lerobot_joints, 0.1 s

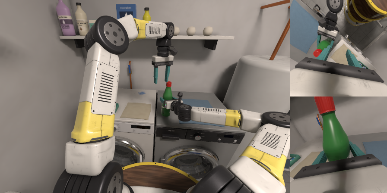R joints 54 79 74 124 3 -50 -86, 737 -62 140, 93 32 -20, 32 -95 0, 76. L joints -3 34 33 66 -26 89 -119, 630 -10 322, 0 0 -100, -46 89 0, 60. Camera -45 9 579, 87 10 -48, 11 -99 0
{"right_j1.pos": 53.8, "right_j2.pos": 79.5, "right_j3.pos": 74.1, "right_j4.pos": 124.4, "right_j5.pos": 3.0, "right_j6.pos": -50.2, "right_j7.pos": -86.0, "right_grip.pos": 69, "left_j1.pos": -3.3, "left_j2.pos": 33.9, "left_j3.pos": 32.6, "left_j4.pos": 66.4, "left_j5.pos": -25.6, "left_j6.pos": 89.0, "left_j7.pos": -119.2, "left_grip.pos": 55}

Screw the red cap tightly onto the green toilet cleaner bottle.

{"right_j1.pos": 51.5, "right_j2.pos": 79.7, "right_j3.pos": 74.8, "right_j4.pos": 117.2, "right_j5.pos": 4.8, "right_j6.pos": -45.2, "right_j7.pos": -87.4, "right_grip.pos": 60, "left_j1.pos": -0.7, "left_j2.pos": 30.0, "left_j3.pos": 33.3, "left_j4.pos": 71.4, "left_j5.pos": -23.9, "left_j6.pos": 87.9, "left_j7.pos": -119.8, "left_grip.pos": 55}
